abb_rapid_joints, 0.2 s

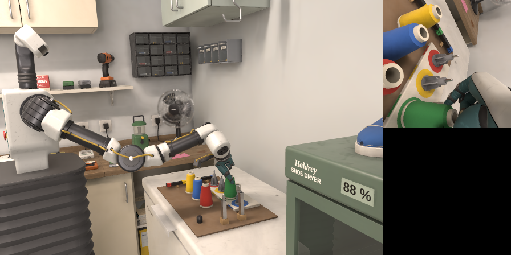R joints 52 23 55 51 -80 -93, 662 -363 87, 44 -13 -89, 29 96 0, 20, tips 15 22 124, 15 69 125, 7 45 63, -10 43 56, -22 42 51. Torso joints 381. Base. Camera -88 -1364 545, 49 85 -19, 86 -51 -4
MoveAbsJ [51.5,22.8,55.2,50.9,-79.8,-93.4], vmax, fine, tool0;
g_MoveTo 19.8;
Set_thumb [15.1,22.5,124.1];
Set_index [15.3,69.2,125.0];
Set_middle [6.7,45.3,62.5];
Set_ring [-10.0,43.3,55.5];
Set_little [-21.8,41.7,50.7];
Set_torso [381.1];
Set_base [0.0,0.0,0.0];

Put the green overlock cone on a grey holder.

MoveAbsJ [51.4,22.8,55.4,50.9,-79.9,-93.3], vmax, fine, tool0;
g_MoveTo 4.4;
Set_thumb [16.5,38.6,120.2];
Set_index [17.2,53.2,121.0];
Set_middle [6.8,44.6,62.3];
Set_ring [-10.4,42.7,55.6];
Set_little [-21.4,41.7,50.7];
Set_base [-0.1,-0.1,0.0];
